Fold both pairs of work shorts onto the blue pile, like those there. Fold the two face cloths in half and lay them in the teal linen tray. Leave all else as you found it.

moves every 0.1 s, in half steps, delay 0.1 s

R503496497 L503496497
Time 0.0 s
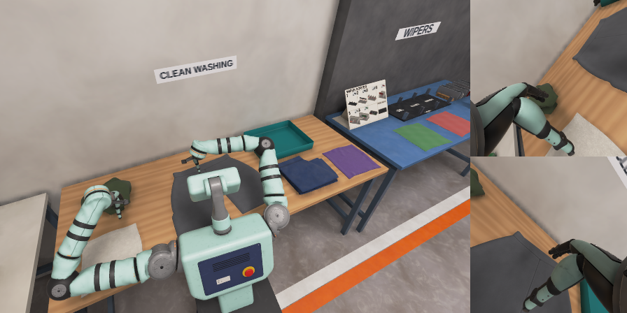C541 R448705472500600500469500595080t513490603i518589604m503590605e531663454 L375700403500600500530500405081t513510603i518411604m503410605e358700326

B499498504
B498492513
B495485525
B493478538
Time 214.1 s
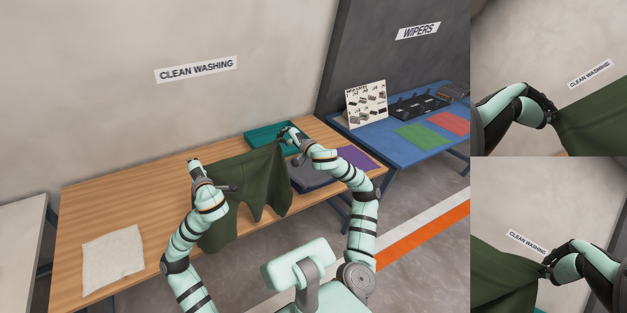C541 R542633426451564559488428568000t513539601i519547605m503547603e621672391 L467633389482564575547572449000t511461602i518455605m503454604e449686335

B488499500
hold
hold
hold
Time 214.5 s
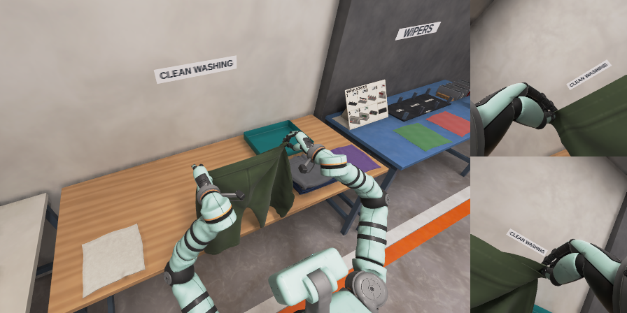C541 R545633421451565559488428569000t513539601i519547605m503547603e624672386 L471634384482564574547572449000t511461602i518455605m503454604e453686329

hold
hold
hold
hold
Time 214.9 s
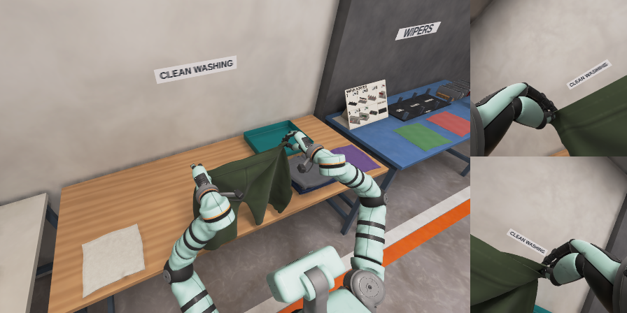C541 R545633421451565559488428568000t513539601i519547605m503547603e624672386 L470634384483564575547572449000t511461602i518455605m503454604e453685329

hold
hold
hold
hold
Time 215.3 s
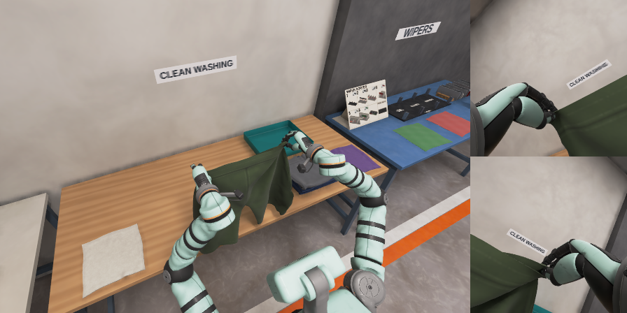C541 R545634422451565559488428569000t513539601i519547605m503547603e624672386 L470634385483565574547572449000t511461602i518455605m503454604e453686329

hold
hold
hold
hold
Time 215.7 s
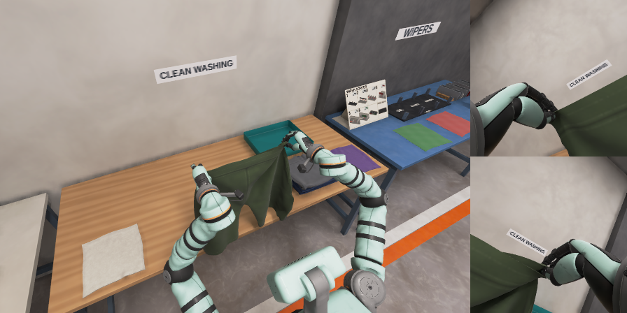C541 R545633422451565559488428569000t513539601i519547605m503547603e624672386 L470634384482564574547572449000t511461602i518455605m503454604e453685329

hold
hold
hold
hold
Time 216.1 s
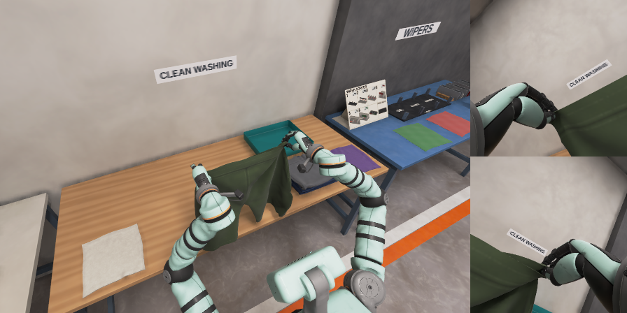C541 R545634422451565559488428569000t513539601i519547605m503547603e624672386 L470634385482564574547572449000t511461602i518455605m503454604e453685329

hold
hold
hold
hold
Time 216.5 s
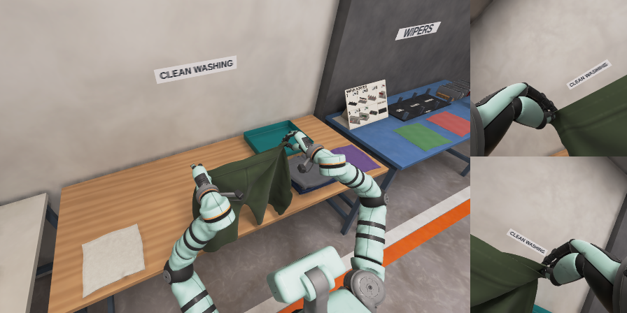C541 R545634422451565559488428569000t513539601i519547605m503547603e624672386 L470634385482564574547572449000t511461602i518455605m503454604e453686329

hold
hold
hold
hold
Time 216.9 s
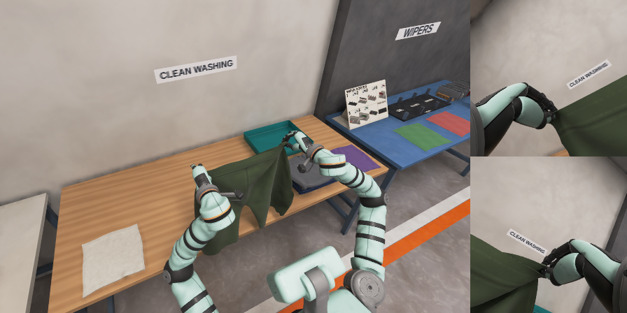C541 R545634422451565559488428569000t513539601i519547605m503547603e624672386 L470634385482564574547572449000t511461602i518455605m503454604e453685329

hold
hold
hold
hold
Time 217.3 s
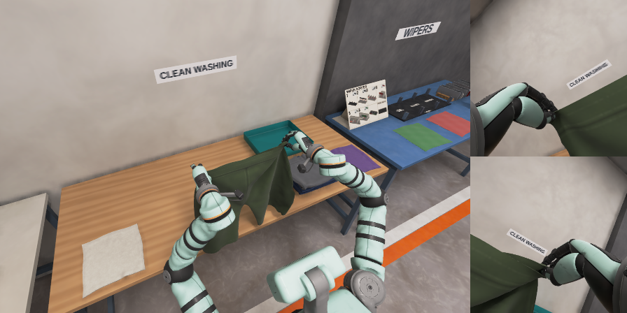C541 R545634422451565559488428569000t513539601i519547605m503547603e624672386 L470634385482564574547572449000t511461602i518455605m503454604e453685329

hold
hold
hold
hold
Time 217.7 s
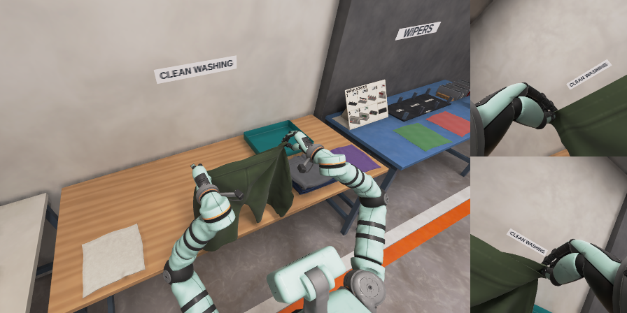C541 R545634422451565559488428569000t513539601i519547605m503547603e624672386 L470634385482564574547572449000t511461602i518455605m503454604e453685329

hold
hold
hold
hold
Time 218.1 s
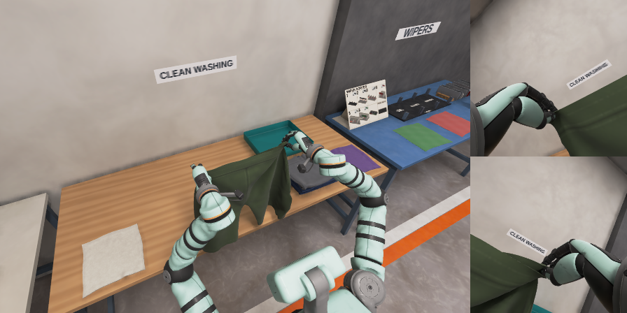C541 R545634422451565559488428569000t513539601i519547605m503547603e624672386 L470634385482564574547572449000t511461602i518455605m503454604e453686329

hold
hold
hold
hold
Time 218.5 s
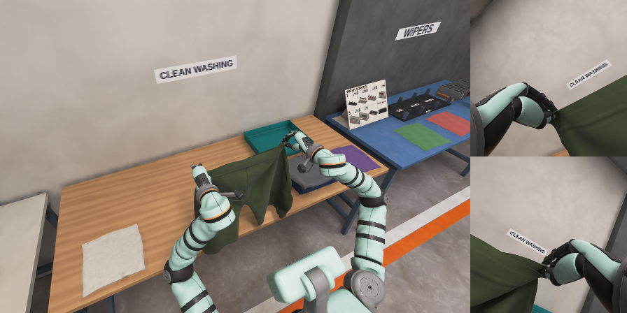C541 R545634422451565559488428569000t513539601i519547605m503547603e624672386 L470634385482564574547572449000t511461602i518455605m503454604e453685329

hold
hold
hold
hold
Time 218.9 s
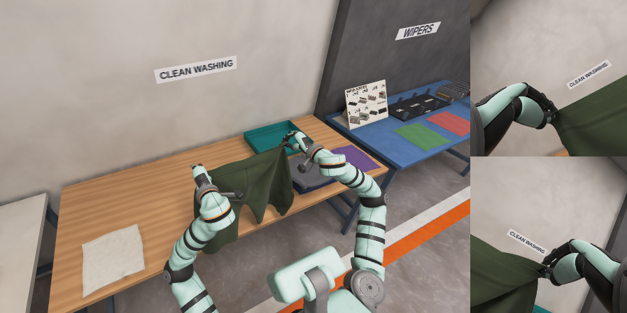C541 R545634422451565559488428569000t513539601i519547605m503547603e624672386 L470634385482564574547572449000t511461602i518455605m503454604e453685329

hold
hold
hold
hold
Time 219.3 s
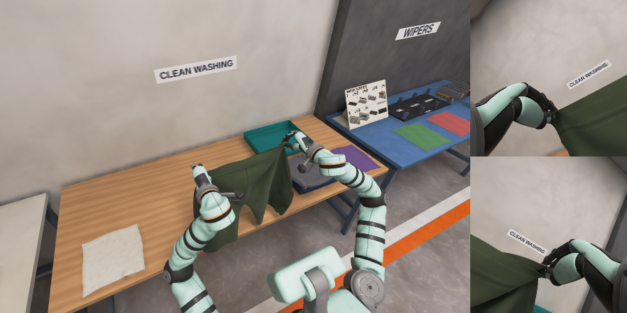C541 R545634422451565559488428569000t513539601i519547605m503547603e624672386 L470634385482564574547572449000t511461602i518455605m503454604e453685329

hold
hold
hold
hold
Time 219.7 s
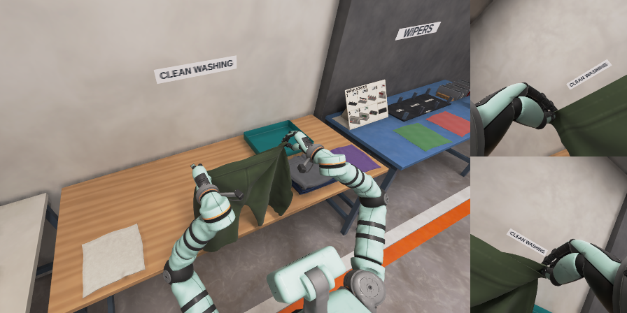C541 R545634422451565559488428569000t513539601i519547605m503547603e624672386 L470634385482564574547572449000t511461602i518455605m503454604e453686329

hold
hold
hold
hold
